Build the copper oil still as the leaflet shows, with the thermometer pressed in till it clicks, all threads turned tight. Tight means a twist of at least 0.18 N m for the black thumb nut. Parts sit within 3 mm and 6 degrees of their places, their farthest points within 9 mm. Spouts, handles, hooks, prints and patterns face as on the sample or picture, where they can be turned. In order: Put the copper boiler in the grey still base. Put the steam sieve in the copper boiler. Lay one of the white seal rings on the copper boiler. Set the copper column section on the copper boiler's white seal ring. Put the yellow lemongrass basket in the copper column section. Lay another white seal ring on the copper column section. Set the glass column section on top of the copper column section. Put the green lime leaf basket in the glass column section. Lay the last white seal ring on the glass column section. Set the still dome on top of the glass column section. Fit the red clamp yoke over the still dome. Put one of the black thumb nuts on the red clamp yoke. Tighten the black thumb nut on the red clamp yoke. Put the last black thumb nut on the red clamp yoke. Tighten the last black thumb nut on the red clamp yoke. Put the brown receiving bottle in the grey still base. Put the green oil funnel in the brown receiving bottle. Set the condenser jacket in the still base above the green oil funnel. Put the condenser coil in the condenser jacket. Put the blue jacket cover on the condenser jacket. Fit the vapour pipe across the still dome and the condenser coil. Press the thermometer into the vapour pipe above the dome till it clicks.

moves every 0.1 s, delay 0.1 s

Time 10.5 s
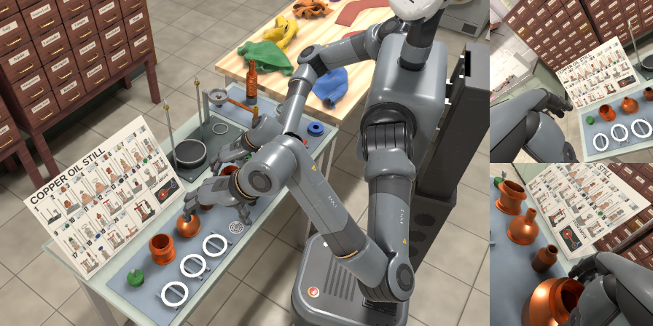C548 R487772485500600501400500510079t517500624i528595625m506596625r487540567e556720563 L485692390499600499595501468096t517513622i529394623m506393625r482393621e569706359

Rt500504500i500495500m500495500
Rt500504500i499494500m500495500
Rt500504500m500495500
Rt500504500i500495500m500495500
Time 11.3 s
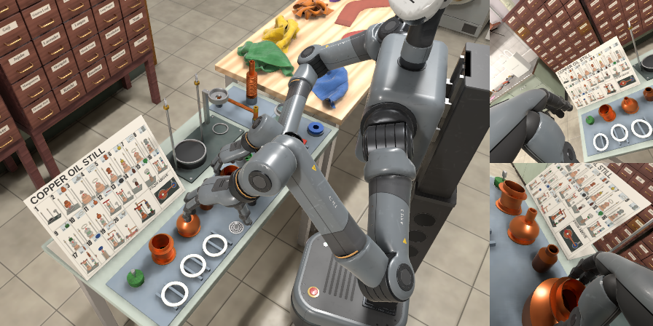C548 R487772485500600500400500510063t517506624i527586625m506585625r487540567e556720563 L485692390499600499595501468096t517513622i529394623m506393625r482393621e569706359

R500500500i500501500m500495500
Rm500495500
Rt500506500i500497500m500498500
Rt500516500i499491500m500494499r500500497
Rt501526498i499487499m500490497
Rt501527497i499487499m500488497r500500497
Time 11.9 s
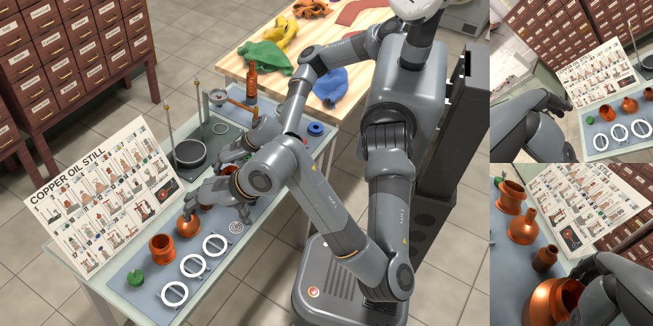C548 R487772485500600500400500510058t517507624i527583625m506580625r487540566e556720563 L485692390499600499595501468096t517513622i529394623m506393625r482393621e569706359

Rt502527496i499485498m500486496r500500497
Ri499484498m500487497r500500497
Rm500487497r500500497
R500497500r500500497
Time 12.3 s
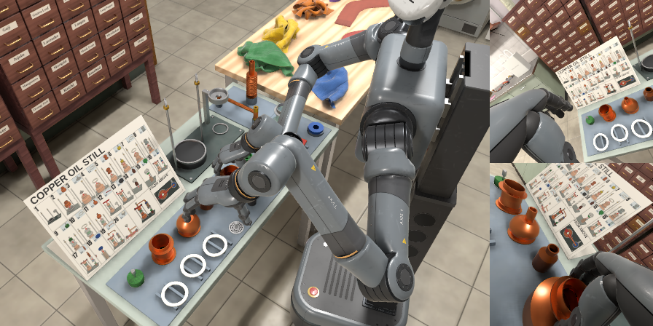C548 R487773485500600501400500510054t516509623i527582624m506578624r487540562e556720563 L485692390499600499595500468096t517513622i529394623m506393625r482393621e569706359

R500496500
Ri499486499r500501497
hold
hold
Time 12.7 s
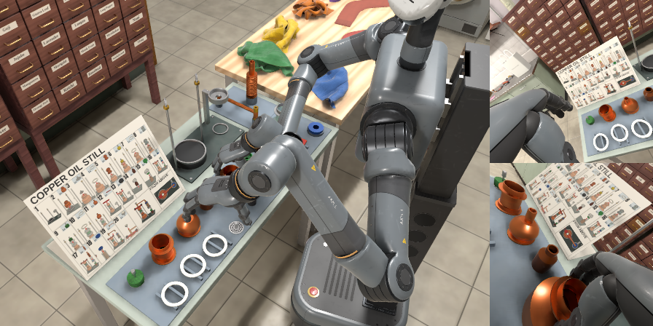C548 R487772485500600500400500510054t516509623i527582624m506578624r487541558e556720563 L485692390499600499595500468096t517513622i529394623m506393625r482393621e569706359

R501485500t503526497r500501499e496493503
R499473502500501500500e494489504
R490468512500504500500e494488505
R480471524501507499500e495487507
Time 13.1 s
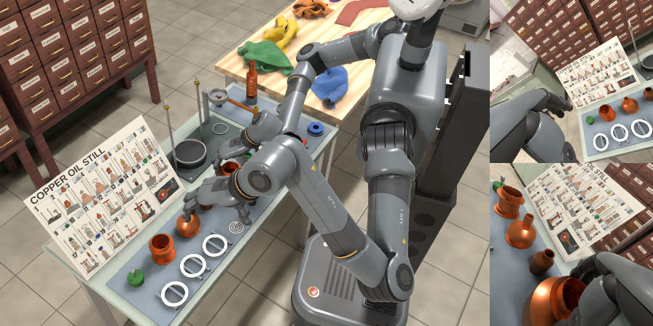C548 R487767486500600500401500510054t516509623i527582624m506578624r487542557e555718564 L485692390499600499595500468096t517513622i529394623m506393625r482393621e569706359

R473478531501509499500e496487507
R469484533500509500500e496488505
R467487535501509500500e495489504
R467488534501509500500e494489501
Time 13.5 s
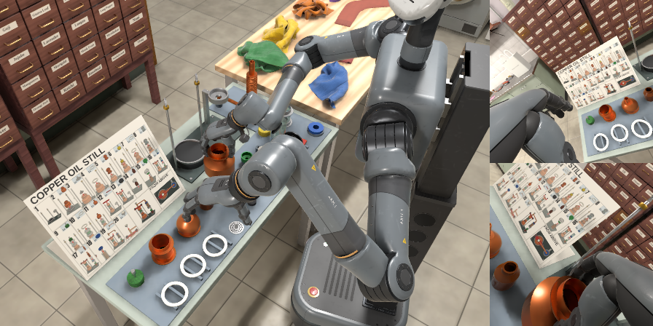C548 R474757500501600501403501524054t517509623i527582624m506577624r487542557e552711566 L485692391499600499595501468096t517513622i529394623m506393625r482393621e569706359

R466490533500509501500e493490498
R465494532500509501500e492491495
R466501531501509500500e491492491
R468507528501508500500e491494488
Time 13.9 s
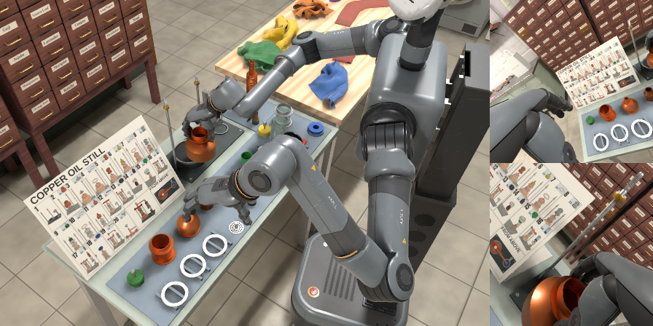C548 R458754515502600501407501538054t517509623i527582624m506577624r487542557e549707564 L485692391499600499595501468096t517513622i529394623m506393625r482393621e569706359

R479512518e495499491
R491514508e499503495
R498509502500500501500
R500502500
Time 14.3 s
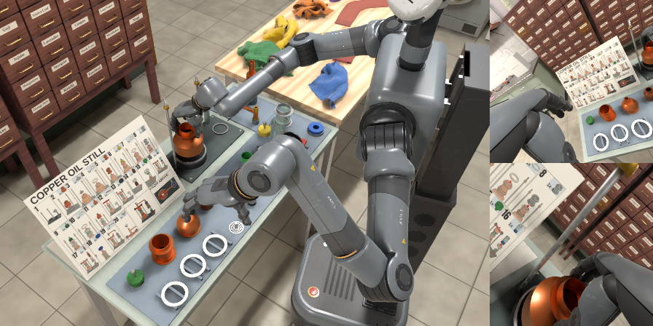C548 R450759521502600502410502543054t517509623i527582624m506577624r487542557e548707561 L485692391499600499595500468096t517513622i529394623m506393625r482393621e569706359

R501499500
R501499500
hold
hold
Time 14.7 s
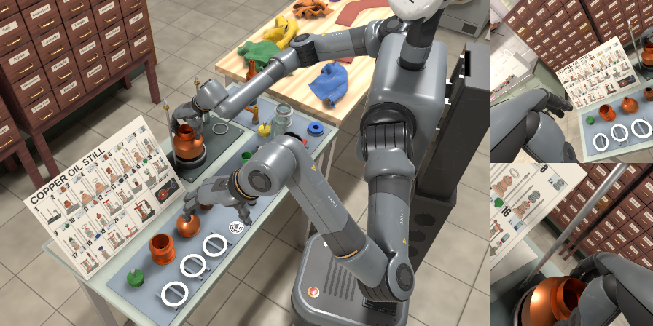C548 R450760521502600502410501543054t517509623i527582624m506577624r487542557e548708561 L485692390499600499595500468096t517513622i529394623m506393625r482393621e569706359

hold
hold
R501499500
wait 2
R501498500
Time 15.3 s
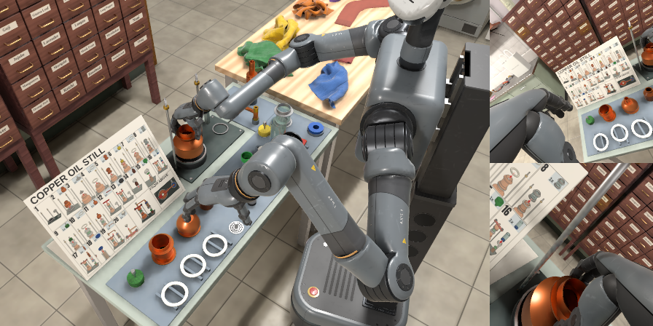C548 R450761521502600502410501543054t517509623i527582624m506577624r487542557e548708561 L485692390499600499595500468096t517513622i529394623m506393625r482393621e569706359

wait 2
R501499500
R501502500501501500500
R501504500
R501504500501500500500
R501503500
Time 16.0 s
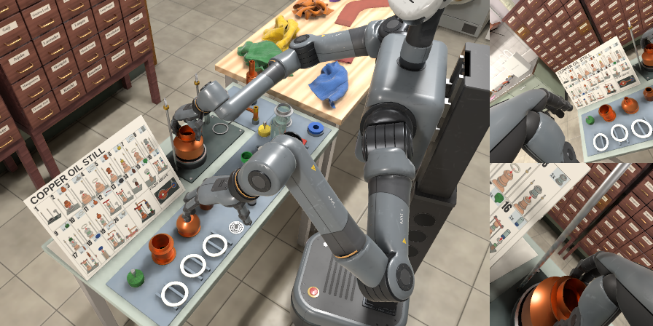C548 R450762522502600503410501544054t517509623i527582624m506577624r487542557e548709560 L485692390499600499595500468096t517513622i529394623m506393625r482393621e569706359

R501503499
R500503499
R500502500t503526496m500489498r500501499
hold
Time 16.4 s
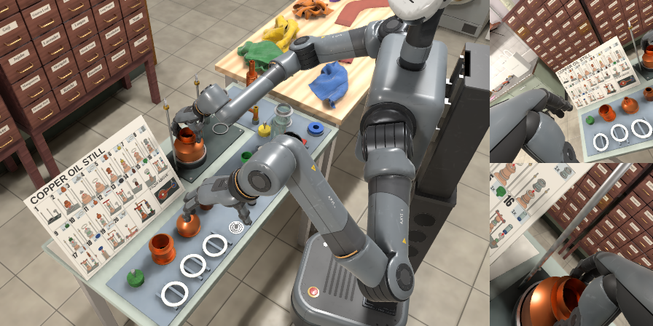C548 R450765521502600503410500543054t517509623i527582624m506577624r487542557e548710560 L485692391499600499595500468096t517513622i529394623m506393625r482393621e569706359

hold
R501498500
hold
hold
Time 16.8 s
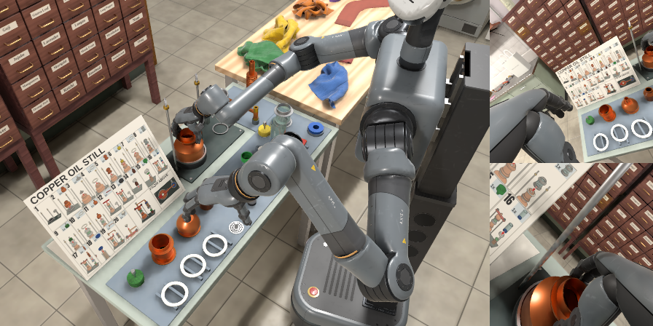C548 R450765521502600503410500543054t517509623i527582624m506578624r486543556e548710560 L485692391499600499595500468096t517513622i529394623m506393625r482393621e569706359

R500498501
hold
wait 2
R501499500t501514499i499492500m500494499
Rt500501500i500499500m500499500
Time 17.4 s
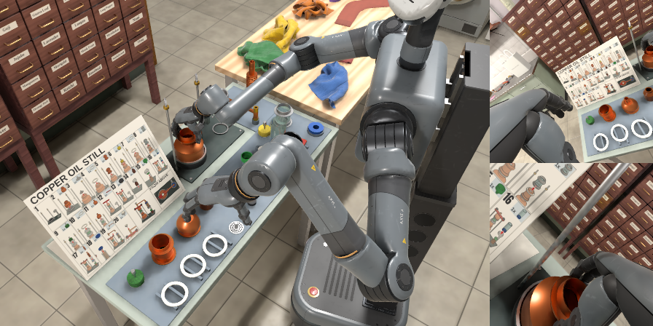C548 R450765522502600503410500543054t517509623i527582624m506578624r486543556e548710560 L485692391499600499595500468096t517513622i529394623m506393625r482393621e569706359

Rt500499500i500501500m500501500
Rt500499500i500501500m500502500
Rt500499500i500501500m500502500
Rt500499500i500502500m500502500
Rt500494500i501507500m500511500r500499503
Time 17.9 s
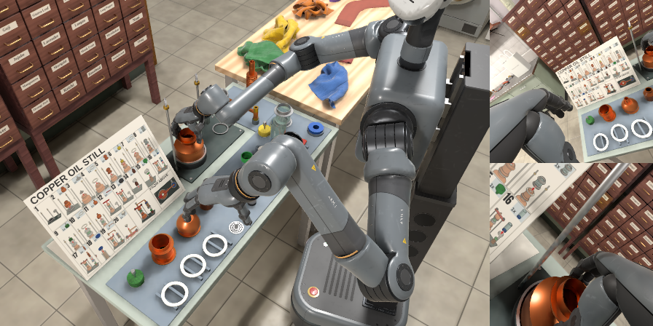C548 R450765522502600503410500543060t517506623i527585625m506580625r486543556e548710560 L485692390499600499595500468096t517513622i529394623m506393625r482393621e569706359

Rt500490500i501512500m500517499r500499505
Rt500493500i501509500r500499505
Rt500497500i500503500m500506500r500499505
Rt500501500r500499505
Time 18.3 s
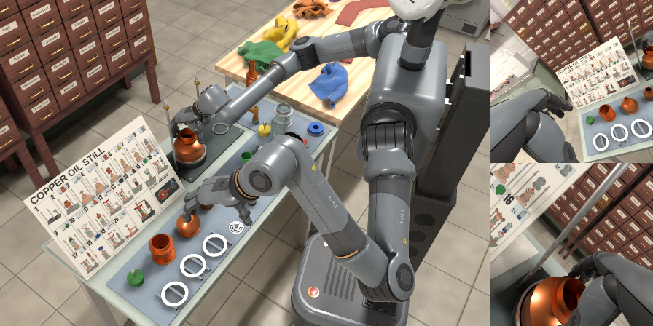C548 R450765522502600503410500543081t517498623i528596625m506596624r487542561e548710560 L485692390499600499595501468096t517513622i529394623m506393625r482393621e569706359

Rm500498501r500499505
R500495500
R500484500
R500477500
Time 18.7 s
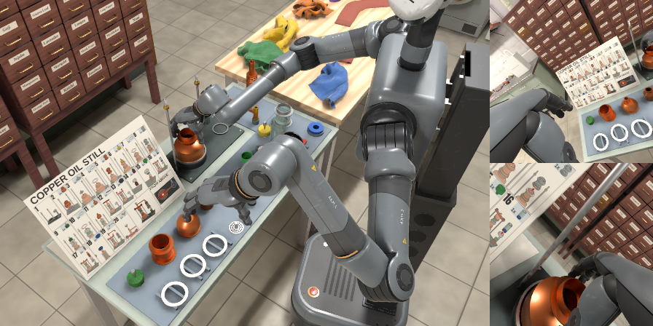C548 R450763522502600503410500543079t517499623i528594625m506595625r487541566e548709560 L485692390499600499595501468096t517513622i529394623m506393625r482393621e569706359

R500476500
R501483501
R500491500
hold
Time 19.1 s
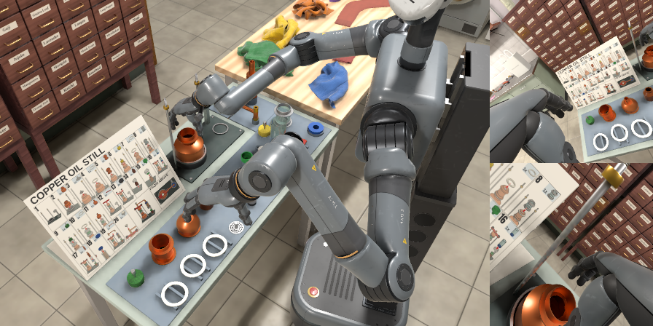C548 R450755522502600503410500543079t517499623i528594625m506595625r487541567e547707562 L485692390499600499595501468096t517513622i529394623m506393625r482393621e569706359

hold
hold
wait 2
R500501501
hold
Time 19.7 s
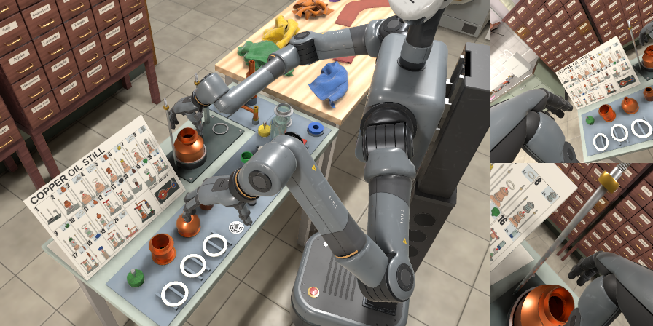C548 R450755522502600503410500543079t517499623i528594625m506595625r487541567e547706562 L485692390499600499595501468096t517513622i529394623m506393625r482393621e569706359

hold
hold
R507492491500499500500t500507500i500495500m500495500e500495504
R515484482500498500500t500512500i499489500m500490500
R522478475500496501500t500514500i499488500m500488500
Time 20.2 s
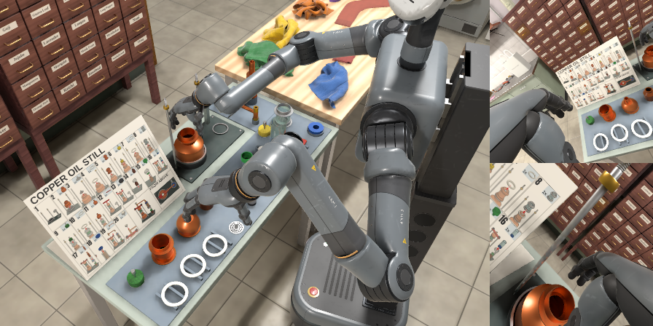C548 R451753520502600503410500543077t517500623i528593625m506594625r487541567e547706562 L485692391499600499595500468096t517513622i529394623m506393625r482393621e569706359

R526475470500495501500t500513500i499488500m500488500
R529479465500495501500t500511500i499489500m500488500
R529488461500495500500t500505500i500497500m500497499
R529500459500495500500t500498500i500499500m500498500e497504491
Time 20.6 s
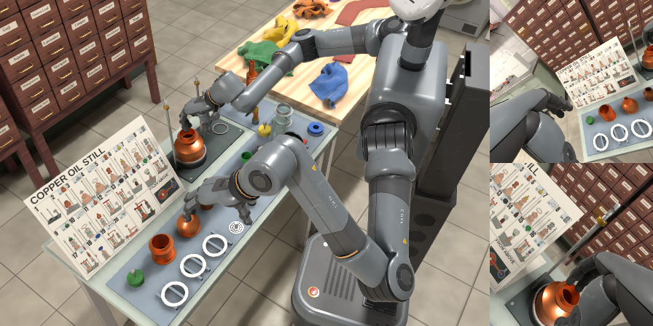C548 R462744507499600503407498537046t517516623i526578625m506579625r487541567e548705564 L485692390499600499595501468096t517513622i529394623m506393625r482393621e569706359

R528509459500494501500t500502500i500497500m500497500
R525516459500494501500t500506499i500494499m500495499r500500499
R524522460500495501500t500501500i500498500m500498500r500499500
R522524460499495501500t500504500i500498500m500498500
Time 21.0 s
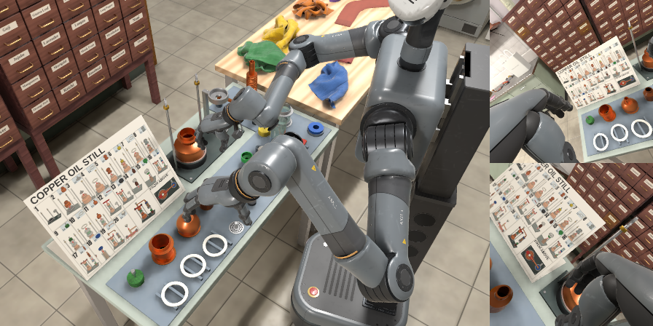C548 R476748487497600503404497528037t517520623i526573624m506574624r487541566e547711556 L485692390499600499595500468096t517513622i529394623m506393625r482393621e569706359

R520524460499494500500t501511498i500494499m500494499r500500498
R518522459500494501500t500502500i500498500m500499500r500501500e497507476
R516521457500495501500t500497500i500502500m500502500r500500501e497505473
R514521456499495501500t499493501e498506469
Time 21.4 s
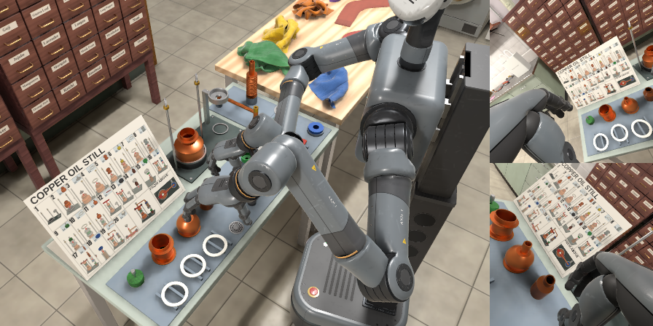C548 R485759469496600503402495519029t517526622i526570624m506571624r487540566e546715545 L485692390499600499595501468096t517513622i529394623m506393625r482393621e569706359

R513522456499494501500
R512526460499494501500
R509529468499495501500e497496476
R506528482e493488485
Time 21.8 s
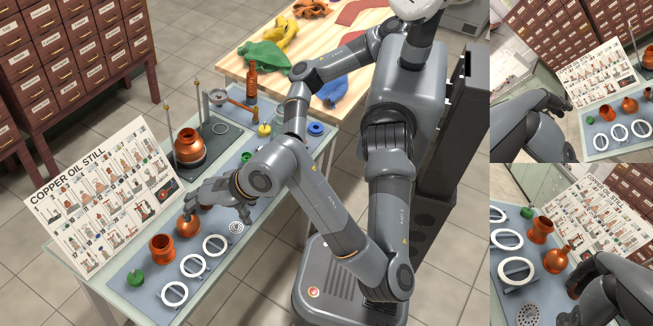C548 R490770450495600502401494511038t517520623i526574624m506574624r487540567e546716532 L485692390499600499595501468096t517513622i529394623m506393625r482393621e569706359

R501522495e494490493
R500513500e496493498
R500505501e496494500
Re498496500
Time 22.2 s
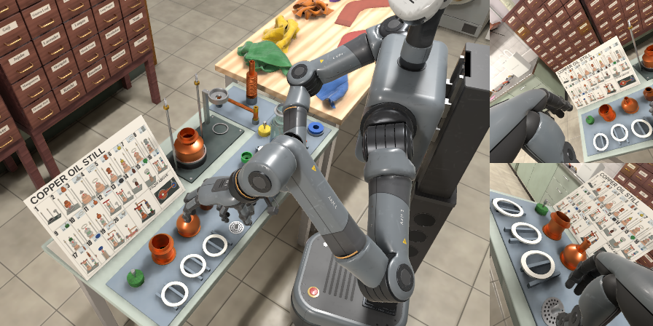C548 R491778447494600501401494510038t517520623i526574624m506574624r487540567e544713530 L485692390499600499595500468096t517513622i529394623m506393625r482393621e569706359

hold
R500500500
hold
R500501500t500503500i500498500m500498500
